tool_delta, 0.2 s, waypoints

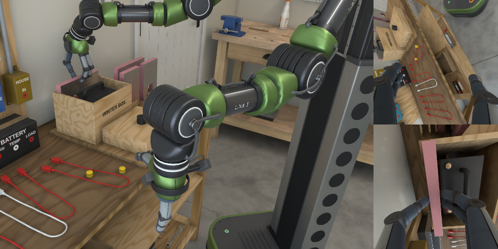R -351 450 1164, -1 100 1, 90 1 -44, 24, tips 0 -21 145, 12 20 146, -12 20 147. L -37 451 559, -25 76 59, 30 64 -70, 126, tips 0 75 145, 12 -74 147, -12 -74 147. Base. Camera 642, 3 47 88, 100 -7 0

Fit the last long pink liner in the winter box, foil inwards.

R499503475500500500499t500500500i500500500m500499499 L501499500500500499500 B500500500
